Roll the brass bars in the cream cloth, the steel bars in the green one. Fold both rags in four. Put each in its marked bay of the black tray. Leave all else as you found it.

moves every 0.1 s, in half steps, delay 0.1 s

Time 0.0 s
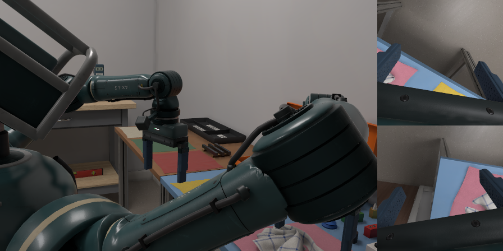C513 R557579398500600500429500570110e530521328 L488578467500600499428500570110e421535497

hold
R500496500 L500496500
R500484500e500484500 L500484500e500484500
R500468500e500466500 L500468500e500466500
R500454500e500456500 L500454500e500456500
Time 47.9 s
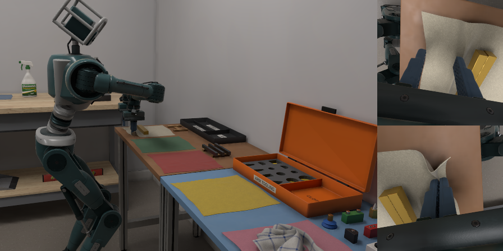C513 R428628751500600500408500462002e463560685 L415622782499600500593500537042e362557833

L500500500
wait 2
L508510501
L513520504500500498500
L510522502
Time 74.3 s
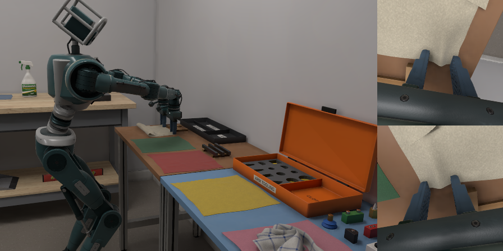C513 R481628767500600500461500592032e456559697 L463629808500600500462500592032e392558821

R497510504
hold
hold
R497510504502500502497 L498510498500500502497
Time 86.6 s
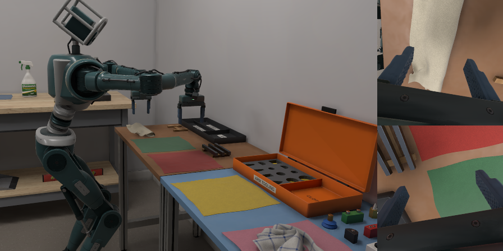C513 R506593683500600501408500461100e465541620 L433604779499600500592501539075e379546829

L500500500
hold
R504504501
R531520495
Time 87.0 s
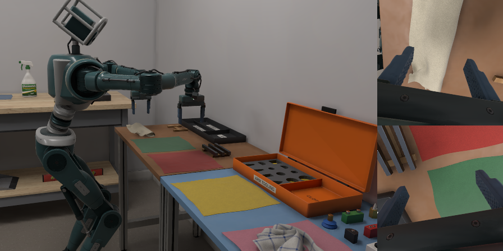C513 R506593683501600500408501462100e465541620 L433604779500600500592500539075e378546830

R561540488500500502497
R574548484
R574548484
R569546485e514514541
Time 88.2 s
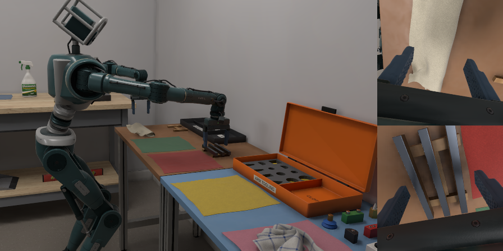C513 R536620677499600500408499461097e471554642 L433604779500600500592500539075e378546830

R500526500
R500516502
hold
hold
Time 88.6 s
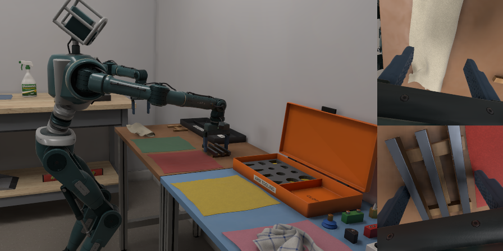C513 R536625677500600500408500462097e470555643 L433604779500600500592500539075e378546830

hold
R500500500500500500483
hold
hold
hold
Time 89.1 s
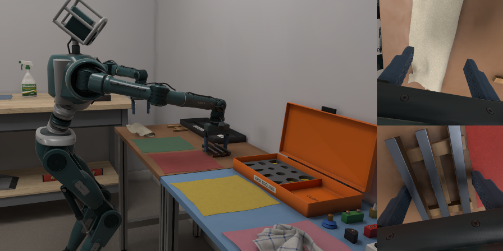C513 R536625677500600500408500462080e470555643 L433604779500600500592500539075e378546830

R500500500500500500486
hold
hold
hold
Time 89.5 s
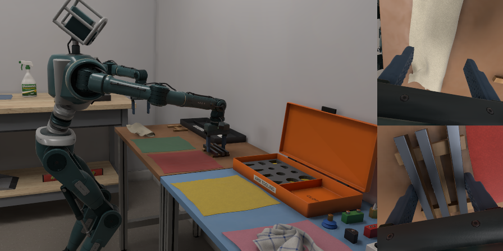C513 R536625677500600500408500462066e470555643 L433604779500600500592500539075e378546830

R500500500500500500486
hold
hold
hold
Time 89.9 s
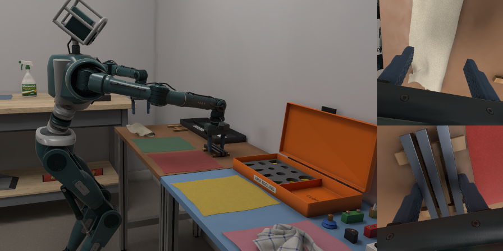C513 R536625677500600500408500462052e470555643 L433604779500600500592500539075e378546830

R500500500500500500487
hold
hold
hold
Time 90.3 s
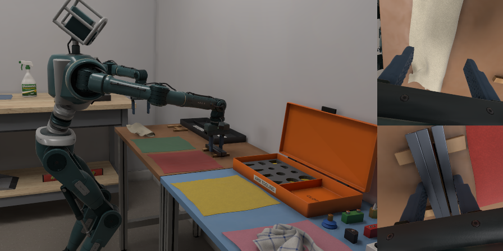C513 R536625677500600500408500462039e470555643 L433604779500600500592500539075e378546830

R500500500500500500484
hold
hold
hold
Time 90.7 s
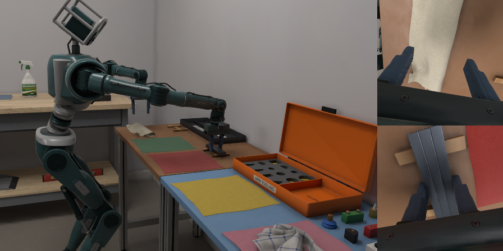C513 R536625677500600500408500462035e470555643 L433604779500600500592500539075e378546830

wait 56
R496488499
R492476501
R487468506
R478468511
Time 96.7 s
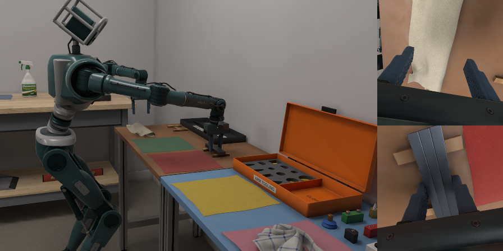C513 R534622677500600500408500462035e470554639 L433604779500600500592500539075e378546830

R465474515e494480465
R452480519e494480463
R441486525
R434490530
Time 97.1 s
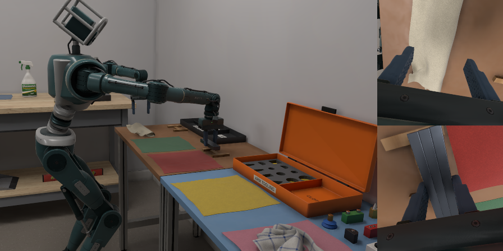C513 R526618681500600499408500462035e469551631 L433604779500600500592500539075e378546830

R432492531
R430494533
R428494533
R428496533
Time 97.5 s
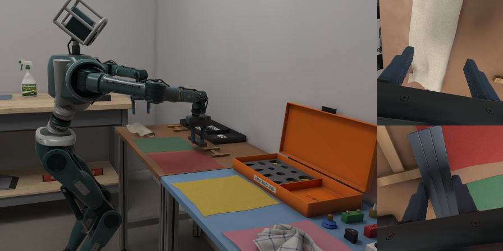C513 R510618688500600499408500462035e467550627 L433604779500600500592500539075e378546830

R427496535502500502500
R430496533e499494496
R428498533e502492502
R428498533
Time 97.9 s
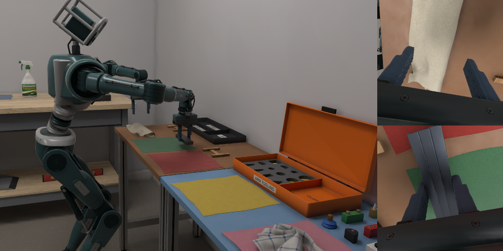C513 R495618695500600500408500462035e467550626 L433604779500600500592500539075e378546830

R427498535
R430496533
R434498530
R439500527
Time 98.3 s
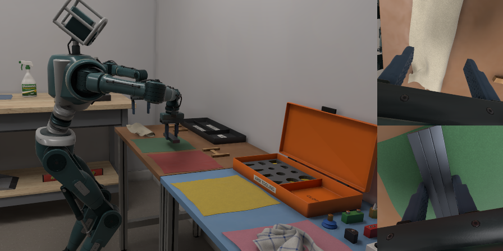C513 R479618702500600500408500462035e468551629 L433604779500600500592500539075e378546830

R445504524
R454506521
R463510516
R474512512
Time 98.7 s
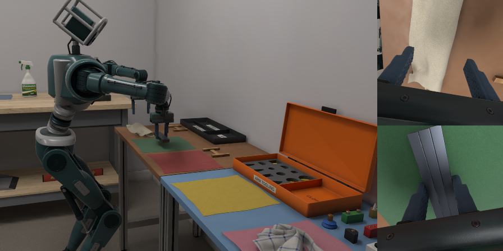C513 R468620707500600500408500462035e469553633 L433604779500600500592500539075e378546830

R485516508
R491518503
R496510501
hold
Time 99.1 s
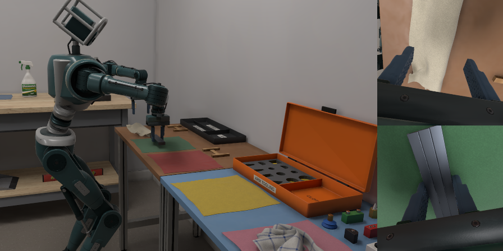C513 R464625708500600500408500462035e469555635 L433604779500600500592500539075e378546830

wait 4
R500496500
R500498500
R500502500
R500502500
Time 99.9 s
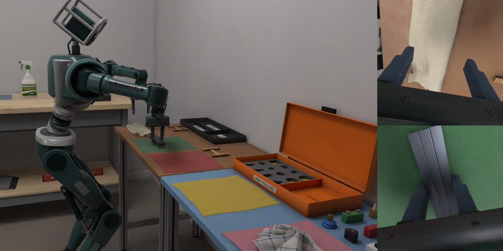C513 R464625708500600500408500462035e469556635 L433604779500600500592500539075e378546830

R500502500
R500502500
R500500500
R500500500
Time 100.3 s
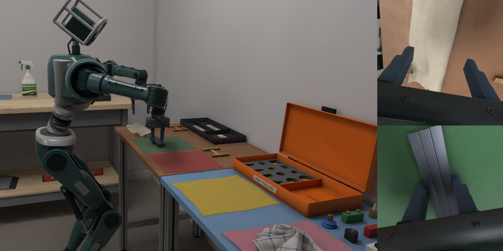C513 R465627708500600500408500462035e469556635 L433604779500600500592500539075e378546830

R500502500
R500502500
R500500502
R500500502
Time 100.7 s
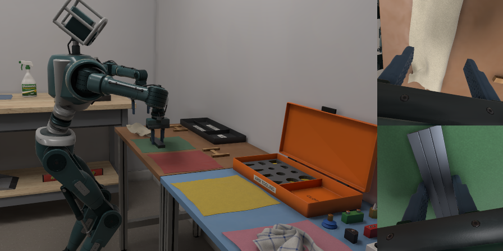C513 R465628708500600500408500462035e469557635 L433604779500600500592500539075e378546830

R500502500
hold
hold
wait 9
R500500500502500500509
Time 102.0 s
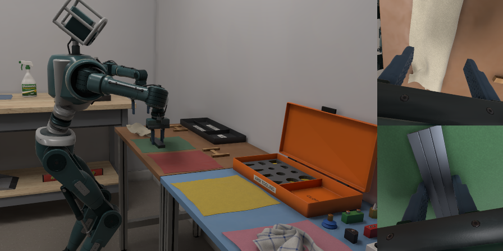C513 R465628709500600499408500462035e469557635 L433604779500600500592500539075e378546830

R500498500502500500510
hold
R498496500
R500498500502500500500
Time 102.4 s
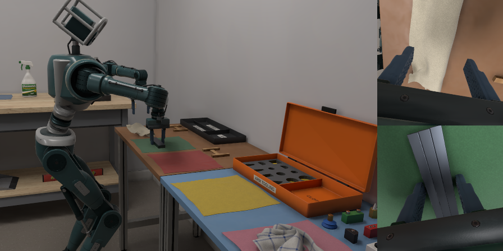C513 R465628708500600500408500462045e469557635 L433604779500600500592500539075e378546830

hold
R500500500
hold
R500496500 L500500498500502500493
R500482500500498500500 L501498484500510500500
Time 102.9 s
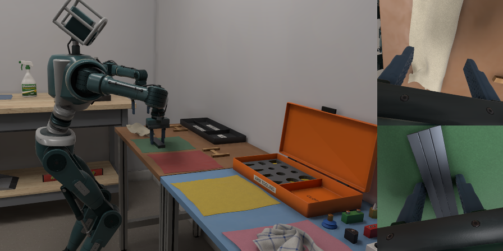C513 R465627708500600501408500462045e469557634 L433604779500600500592500538073e379546830

R498466500500496500500e504474503 L501498468500518500487
R499460496498494502500e503474496 L502498462500522500500
R497464491498492502500e500484490 L502498460500524500500
R493472483500482500500e497484481 L501500456500528500500
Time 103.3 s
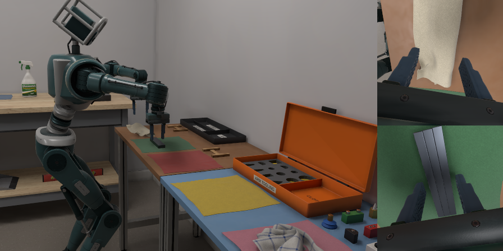C513 R464619708499600500409499458045e469552633 L434604771500600500597500523060e384546827

R492476474500470498500 L502502452500532500495
R489480468500464500500 L504504450500532500500
R487484466500464500500 L504506450500532500500
R488486464500466500500 L502506450500532500500
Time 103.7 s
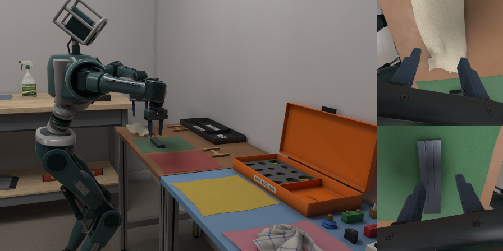C513 R462615701500600500423500436045e467549626 L434604760500600500600500498055e393546822

R490484464500466500500 L502506450500532500495
R490484464500464500500 L502506450500532500500
R487488466500464500500 L502506452500532500500
R486494471500464500500 L501508458500532500500
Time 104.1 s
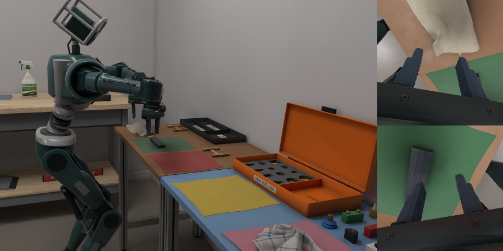C513 R459611693500600501443500418045e464547618 L435606749500600500596500473050e401548815

R488498476500464500500 L498508461500532500500e526496476
R489500480500464500500 L496508465498532500500
R489502482500464500500e492490489 L495508467500534500497
R488502484500466500500e492490487 L495510467500532500500
